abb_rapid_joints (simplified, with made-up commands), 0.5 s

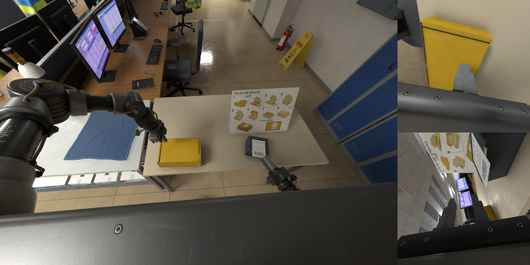R joints 0 56 -87 90 72 14 -33, 354 -371 136, 94 34 -7, -8 3 -100, 32. L joints 82 25 -117 92 -49 -3 62, 506 156 151, -1 -21 -98, 100 -6 0, 0. Torso joints 931. Base. Head -4 57. Camera 120 -6 813, 54 -4 -84, -8 -100 0
T_ROB_R: MoveAbsJ [0.0,55.8,-87.0,89.6,72.2,14.3,-33.4], v10, fine, tool0;
T_ROB_R: g_MoveTo 31.6;
T_ROB_L: MoveAbsJ [81.5,25.2,-116.5,91.8,-49.2,-3.1,61.7], v10, fine, tool0;
T_ROB_L: g_MoveTo 0.0;
Set_torso [930.5];
Set_base [0.0,0.0,0.0];
Set_head [-4.4,57.3];

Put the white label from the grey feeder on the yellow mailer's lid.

T_ROB_R: MoveAbsJ [-10.5,53.2,-73.5,83.1,75.6,18.9,-30.9], v150, fine, tool0;
T_ROB_L: MoveAbsJ [81.5,25.1,-116.5,91.9,-49.3,-3.2,61.9], v10, fine, tool0;
T_ROB_L: g_MoveTo 3.4;
